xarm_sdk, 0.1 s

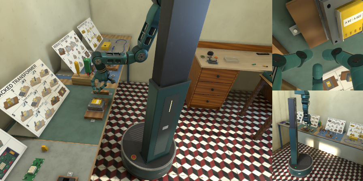R 142 397 901, 1 39 -92, -17 91 39, 20, tips 0 -18 152, 16 9 152, -16 9 152. Base. Camera -741 539 1573, 71 -36 -61, -42 -91 4
arm.set_servo_cartesian([141.6, 396.6, 901.4, 157.3, 4.2, -171.2])
arm.set_gripper_position(114)
arm.move_thumb(0.0, -18.3, 152.2)
arm.move_index(15.7, 9.1, 152.0)
arm.move_middle(-15.8, 9.1, 152.1)
base.move(0.0, 0.0, 0.0)

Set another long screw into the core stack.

arm.set_servo_cartesian([164.6, 396.0, 898.0, 168.4, 5.5, -152.2])
arm.move_index(14.9, 8.8, 151.8)
arm.move_middle(-16.2, 8.8, 152.1)
base.move(0.1, 0.0, 0.0)
